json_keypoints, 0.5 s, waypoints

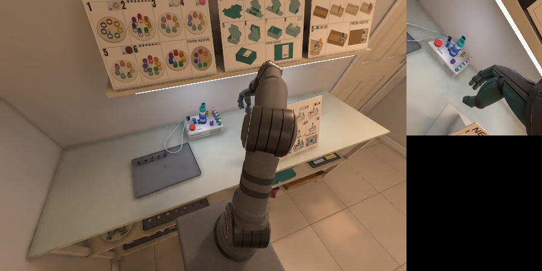R 479 -229 294, -16 -5 -99, 99 4 -16, 26, tips 13 20 105, 20 59 105, 6 58 105. Base. Head -19 49. Camera 13 133 735, 63 -21 -75, -32 -95 0
{"arm": {"points": [498.4, -223.6, 412.7, 456.6, -229.9, 298.0, 501.7, -228.2, 290.6], "thumb": [13.0, 20.1, 104.7], "index": [19.8, 58.7, 105.2], "middle": [5.5, 58.3, 105.4]}, "base": [0.0, 0.0, 0.000], "head": [-0.329, 0.849]}

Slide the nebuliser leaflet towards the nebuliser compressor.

{"arm": {"points": [464.4, -318.6, 421.8, 417.3, -320.9, 309.0, 462.4, -318.6, 299.6], "thumb": [13.1, 19.8, 104.7], "index": [19.8, 58.5, 105.5], "middle": [5.5, 58.5, 105.5]}}
